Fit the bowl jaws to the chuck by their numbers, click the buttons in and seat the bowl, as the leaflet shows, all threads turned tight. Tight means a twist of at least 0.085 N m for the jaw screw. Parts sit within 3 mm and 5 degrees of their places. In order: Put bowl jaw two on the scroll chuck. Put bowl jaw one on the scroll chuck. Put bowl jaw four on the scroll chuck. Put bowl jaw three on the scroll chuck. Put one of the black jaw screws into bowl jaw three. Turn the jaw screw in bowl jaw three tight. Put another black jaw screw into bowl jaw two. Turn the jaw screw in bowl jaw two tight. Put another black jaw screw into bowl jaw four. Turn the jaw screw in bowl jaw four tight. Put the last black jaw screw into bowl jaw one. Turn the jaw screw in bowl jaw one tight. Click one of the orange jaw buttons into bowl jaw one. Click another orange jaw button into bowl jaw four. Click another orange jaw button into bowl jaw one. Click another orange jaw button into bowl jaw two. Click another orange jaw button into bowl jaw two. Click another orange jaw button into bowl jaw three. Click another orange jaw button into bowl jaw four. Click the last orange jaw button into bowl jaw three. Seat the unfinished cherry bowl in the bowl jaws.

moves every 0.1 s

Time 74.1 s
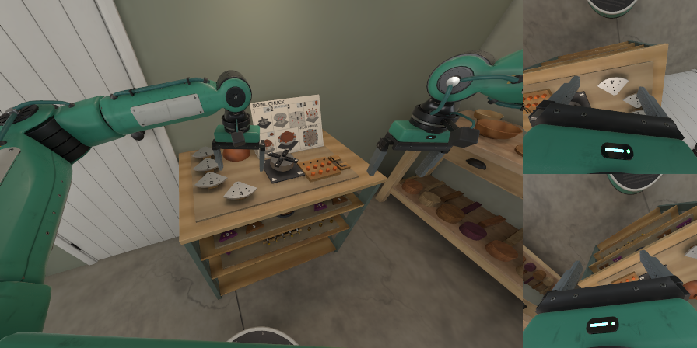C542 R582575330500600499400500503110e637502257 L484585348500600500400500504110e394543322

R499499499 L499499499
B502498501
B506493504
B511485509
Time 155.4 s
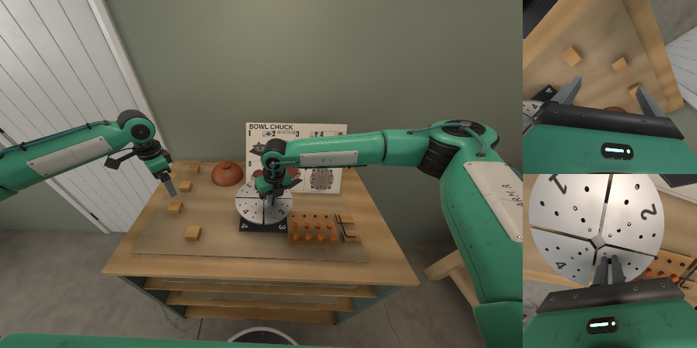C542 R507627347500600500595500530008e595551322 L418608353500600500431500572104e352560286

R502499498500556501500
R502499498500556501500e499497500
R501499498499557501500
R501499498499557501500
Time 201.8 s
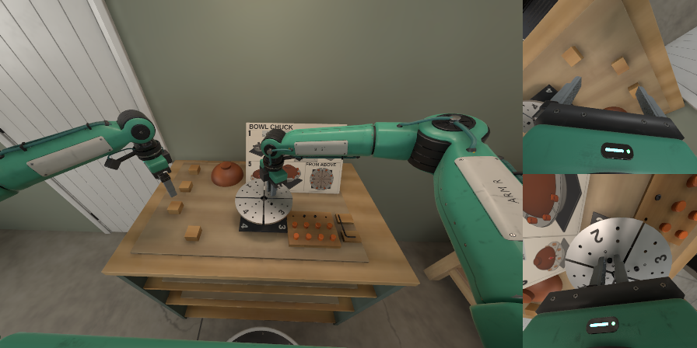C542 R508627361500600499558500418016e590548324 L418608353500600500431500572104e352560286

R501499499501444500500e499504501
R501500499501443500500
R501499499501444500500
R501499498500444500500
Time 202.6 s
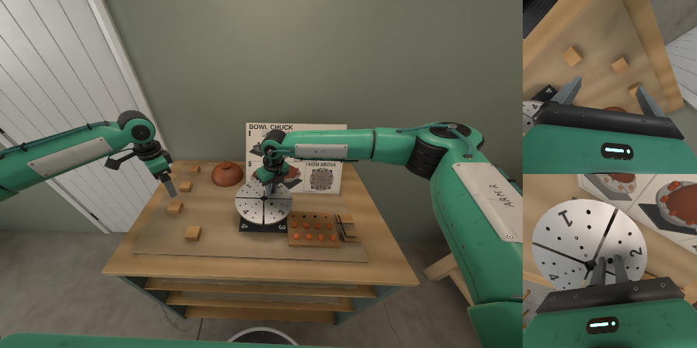C542 R508627361500600500582500557016e591552324 L418608353500600500431500572104e352560286

R501499499501444500500
R501499499500443500500
R501499499500444500500
R501499499501444500500
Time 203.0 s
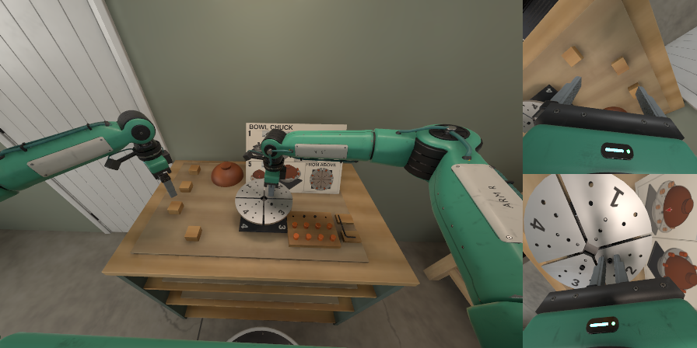C542 R508627361500600500512500599016e591554324 L418608353500600500431500572104e352560286

R501499499501444500500
R501499499501445500500
R501499499500445499500e497501501
R501500499500444499500
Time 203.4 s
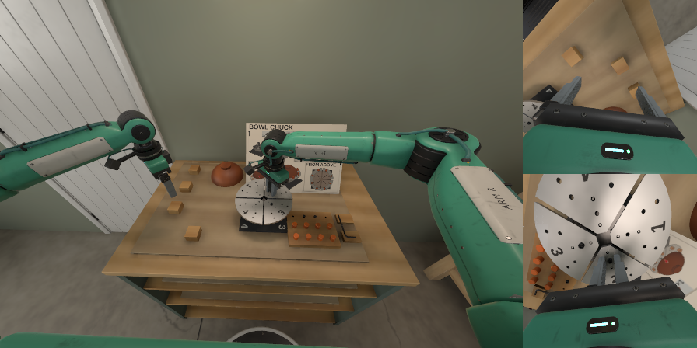C542 R508627361500600500427500568016e592555324 L418608353500600500431500572104e352560286

R501499499501444500500
R501499498501444500500
R502499499500444500500
R501499499500444500500
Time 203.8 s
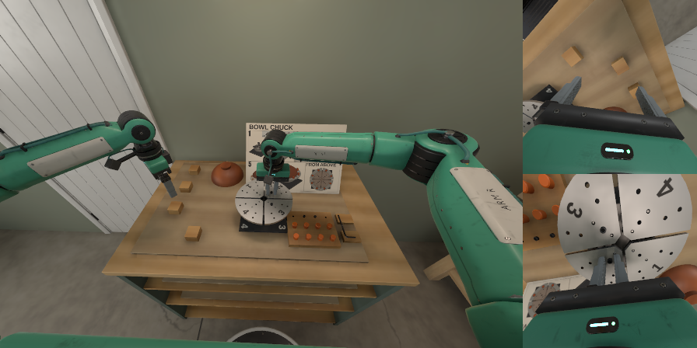C542 R508627361500600500400500492016e592556324 L418608353500600500431500572104e352560286

R501499499501448500500e497499501
R501499499501467500500
R501499499500488500500
hold
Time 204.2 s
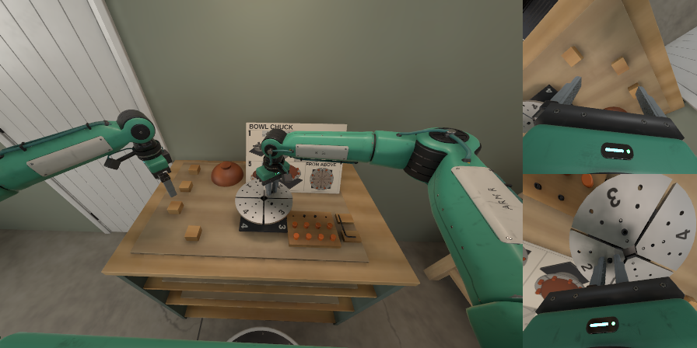C542 R508627361500600500417500445016e592555324 L418608353500600500431500572104e352560286

hold
R501499499500500500484
hold
hold
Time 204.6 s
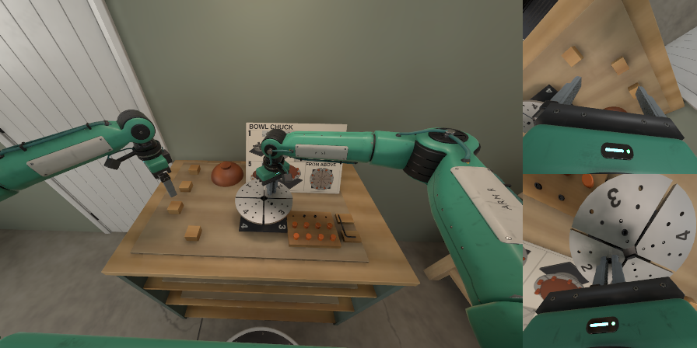C542 R508627361500600500417500445008e592555324 L418608353500600500431500572104e352560286

hold
R501499499500504500500
R501499499500523500500
R501499499500544500500
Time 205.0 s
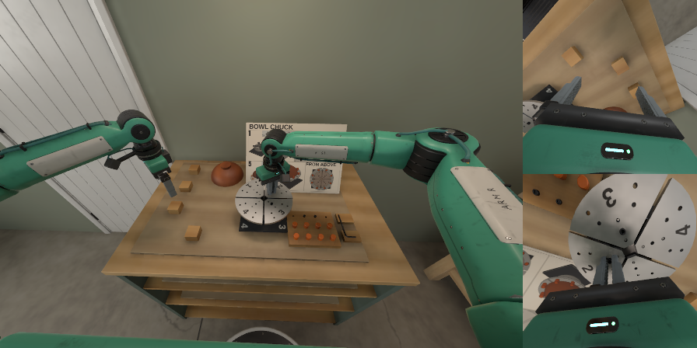C542 R508627361500600500410500457008e592555324 L418608353500600500431500572104e352560286

R501499499500553500500
R501499499500555500500
R501499499500555500500
R501499499500556501500
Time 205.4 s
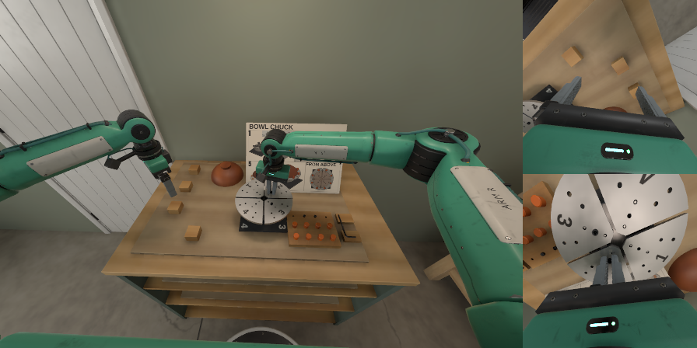C542 R508627361500600500403500526008e592555324 L418608353500600500431500572104e352560286

R501499499500556501500e497497501
R501499499500555500500
R501499499500556500500
R501499499499555501500
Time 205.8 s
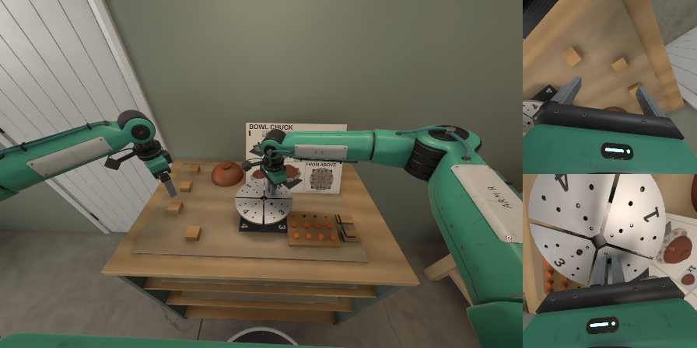C542 R508627361500600500464500593008e591554324 L418608353500600500431500572104e352560286

R501498499499555501500
R501498499500556500500e496495501
R501498499500556500500
R501498499500555500500
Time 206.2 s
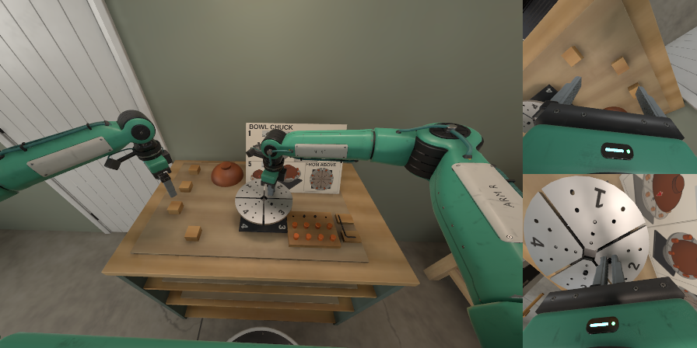C542 R508627361500600500535500594008e591552324 L418608353500600500431500572104e352560286

R501498499500555500500
R501498499500554500500
R501498499500545501500
R501498499500536501500e499497500
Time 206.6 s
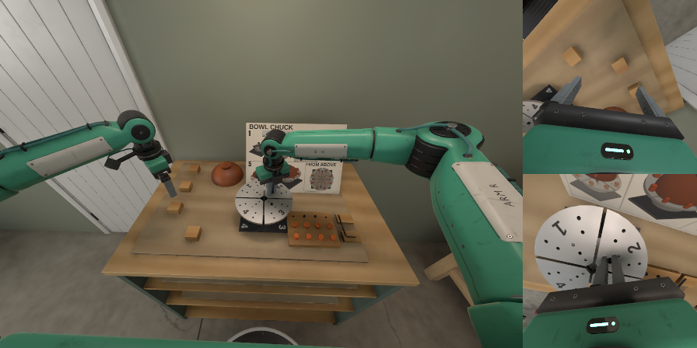C542 R508627361500600500594500534008e591552324 L418608353500600500431500572104e352560286

R501498498500531501500
R501498498500530500500
R500498498500530500500
R500498498500530501500
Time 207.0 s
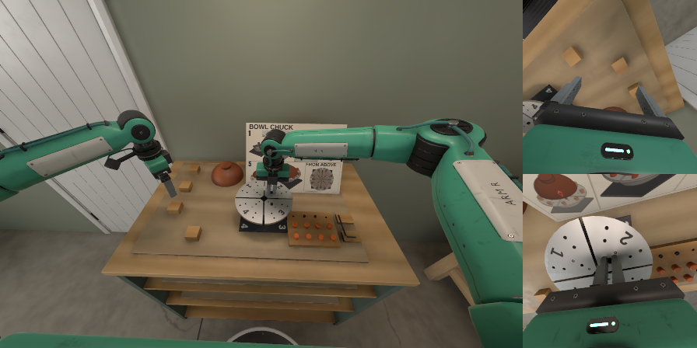C542 R508627361501600500599499489008e591550324 L418608353500600500431500572104e352560286

R500498499500531501500
R501498499500530501500
R501498499500523500500e496497501
R501498499500515500500
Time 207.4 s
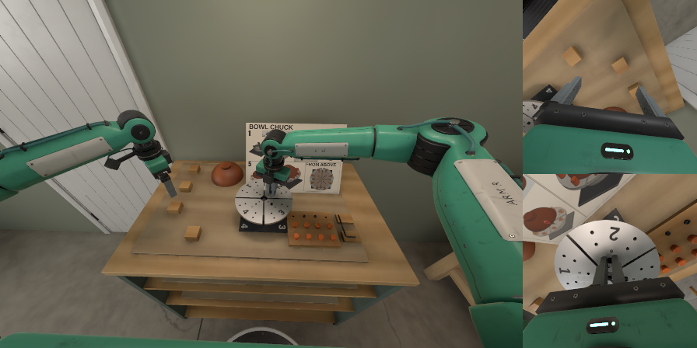C542 R508627361500600500587500451009e590549324 L418608353500600500431500572104e352560286

R501498499500509500500
R501498499500504500510
R501498499500502500507
hold
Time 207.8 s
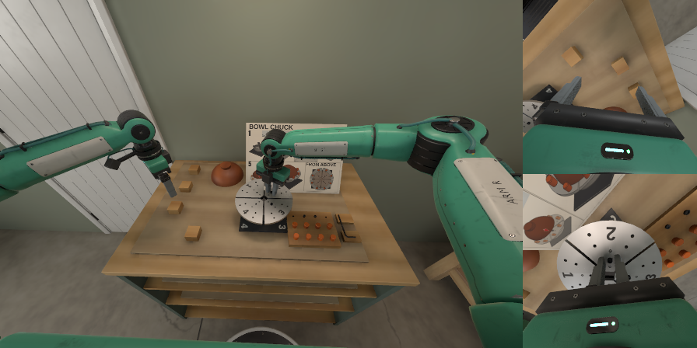C542 R508627361500600500582500443016e590549324 L418608353500600500431500572104e352560286

hold
R501500499
hold
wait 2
R502491498500497500500
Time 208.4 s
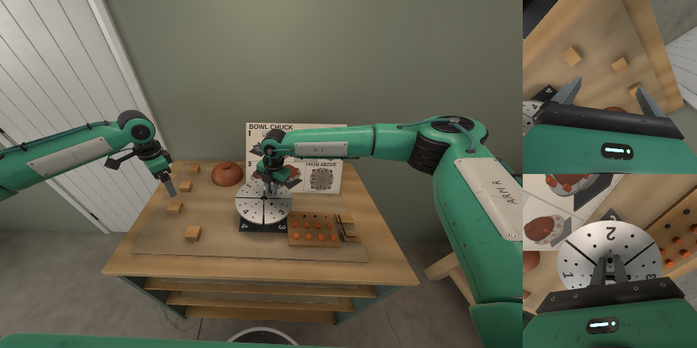C542 R508627361500600500583500444016e590549324 L418608353500600500431500572104e352560286

R505484497500492500500
R515486494500478500500
R525493490500463500500
R531498488501455500500
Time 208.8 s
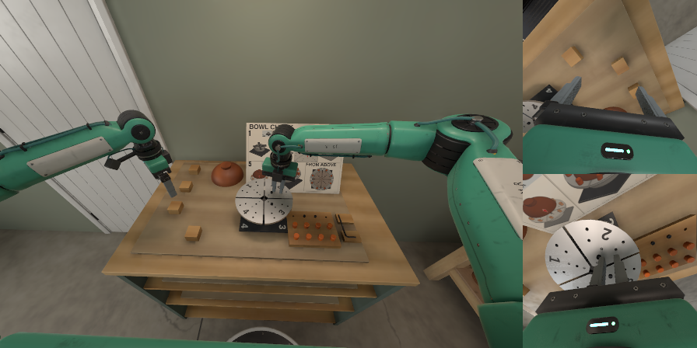C542 R515622358500600500598500480016e597547321 L418608353500600500431500572104e352560286

R532499488501451500503
R531499488500451500500e528502487
R530499488500451500500e527500486
R530499488500451499500
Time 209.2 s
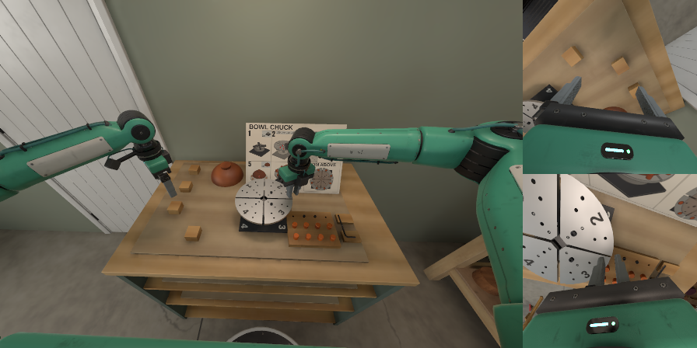C542 R528622354500600500586500551019e609548315 L418608353500600500431500572104e352560286

R531500487500451499500
R532500487500451500500
R532501488500450500500
R531504488500451499500e524502482
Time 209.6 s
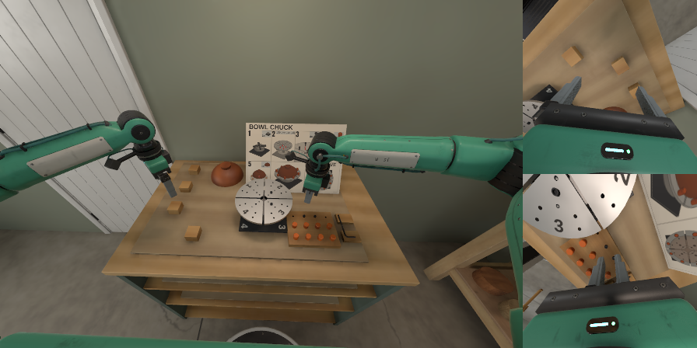C542 R541623349500600500529500596019e621550308 L418608353500600500431500572104e351560286

R529510489501454499500e521503483
R522520491500465500500
R513529494500478500500
R506529497500489500500
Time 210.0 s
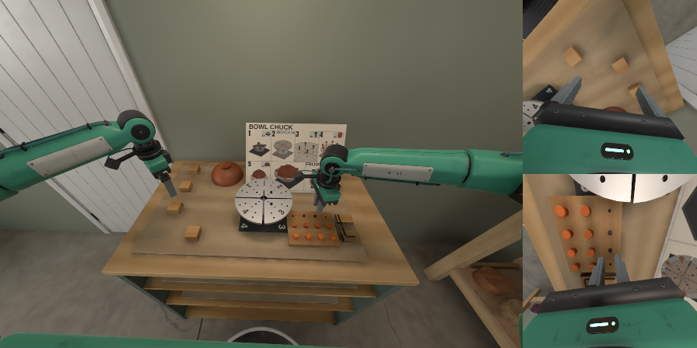C542 R549632346500600500484500599019e628553302 L418608353500600500431500572104e351560287

R502523499
R500512499
R500503499
hold
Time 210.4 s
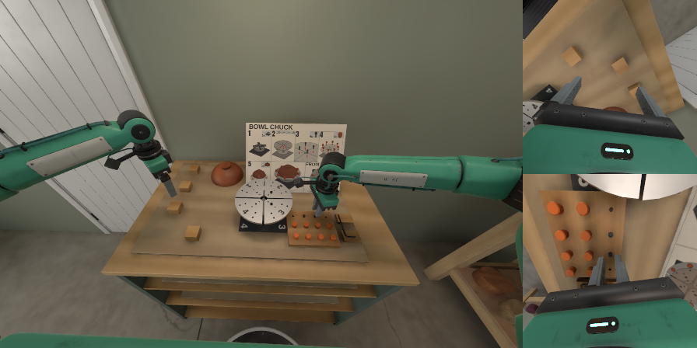C542 R549637346500600500483500599019e628556302 L418608353500600500431500572104e351560286

hold
R501507500
R501514500
R501516499
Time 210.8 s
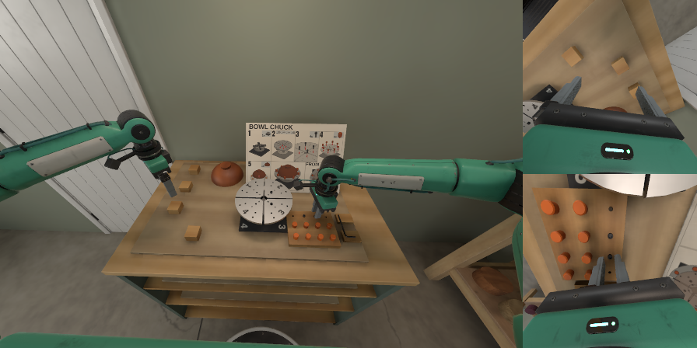C542 R550641346500600500483500599019e628558303 L418608353500600500431500572104e351560286

R500513499
R500508499
R500503499
hold
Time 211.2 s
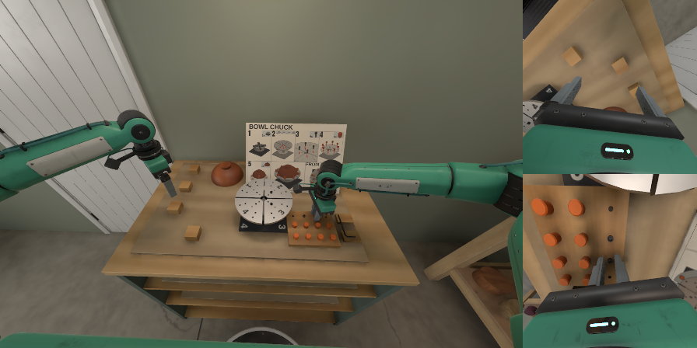C542 R549644346500600500483500599019e628560303 L418608353500600500431500572104e351560286

hold
R501499499500500500481
hold
hold
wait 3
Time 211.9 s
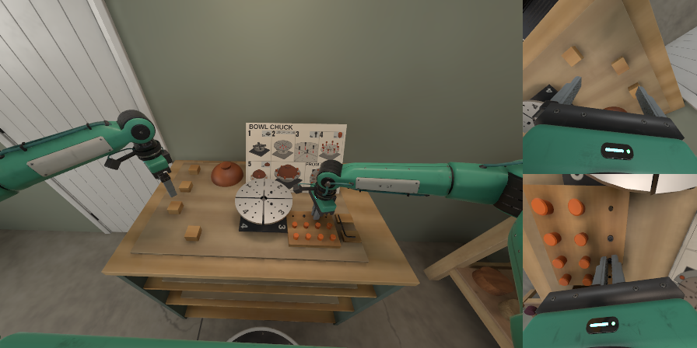C542 R550644346500600500483500599008e628560303 L418608353500600500431500572104e351560286

R500495499
R500491499
R500489499
R501488499
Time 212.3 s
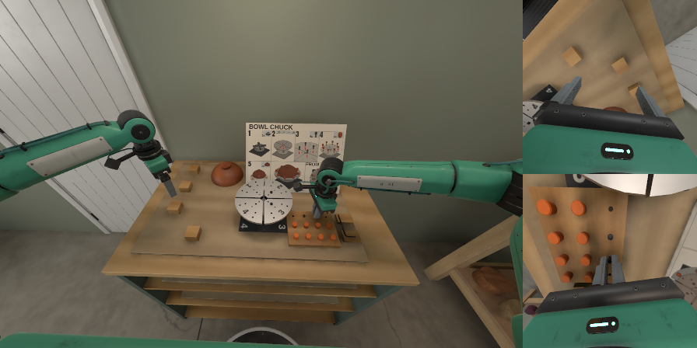C542 R549641346500600500483500599008e628559303 L418608353500600500431500572104e351560286

R501481499
R499471499500499500500e499484500
R494458499500492500500
R487452499500482500500
